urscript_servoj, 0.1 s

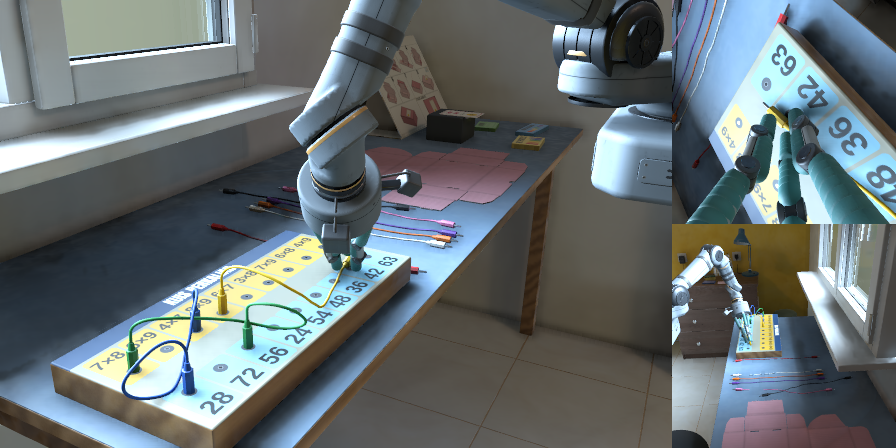R joints -48 -9 58 96 -57 66 -13, 454 274 60, 25 -58 -78, -95 2 -32, 17. Torso joints 726. Camera 58 1030 430, 45 -82 -35, -88 -48 0
servoj([-0.8306, -0.1603, 1.0171, 1.6840, -0.9930, 1.1528, -0.2253])
rq_move(222)
set_torso([0.726])

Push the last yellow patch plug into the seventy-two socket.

servoj([-0.8306, -0.1597, 1.0307, 1.6736, -1.0048, 1.1586, -0.2196])
rq_move(254)
